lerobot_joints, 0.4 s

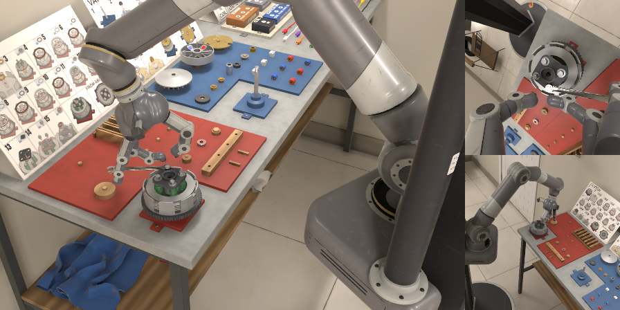R joints -30 36 9 90 -40 90 -41, 486 264 124, -21 -32 -92, 50 78 -38, 14, tips 0 -20 158, 30 121 160, 0 18 160, -30 119 162. Torso joints 753. Base. Camera -364 690 862, 65 -45 -61, -57 -82 1
{"j1.pos": -29.8, "j2.pos": 36.2, "j3.pos": 8.6, "j4.pos": 90.3, "j5.pos": -39.5, "j6.pos": 90.3, "j7.pos": -40.7, "grip.pos": 10, "thumb_x.pos": 0.0, "thumb_y.pos": -20.1, "thumb_z.pos": 157.8, "index_x.pos": 30.3, "index_y.pos": 121.1, "index_z.pos": 160.0, "middle_x.pos": 0.0, "middle_y.pos": 17.7, "middle_z.pos": 159.9, "ring_x.pos": -30.3, "ring_y.pos": 118.8, "ring_z.pos": 162.1, "t1.pos": 753.1, "forward.pos": 0.0, "left.pos": 0.0, "turn_left.pos": 0.0}

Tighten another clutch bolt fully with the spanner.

{"j1.pos": -25.3, "j2.pos": 34.8, "j3.pos": 3.2, "j4.pos": 92.2, "j5.pos": -23.4, "j6.pos": 89.6, "j7.pos": -12.9, "grip.pos": 10, "thumb_x.pos": 0.0, "thumb_y.pos": -19.9, "thumb_z.pos": 157.7, "index_x.pos": 30.3, "index_y.pos": 127.1, "index_z.pos": 155.0, "middle_x.pos": 0.0, "middle_y.pos": 17.7, "middle_z.pos": 159.8, "ring_x.pos": -30.3, "ring_y.pos": 124.4, "ring_z.pos": 156.5, "t1.pos": 753.1, "forward.pos": 0.5, "left.pos": 0.0, "turn_left.pos": 0.0}
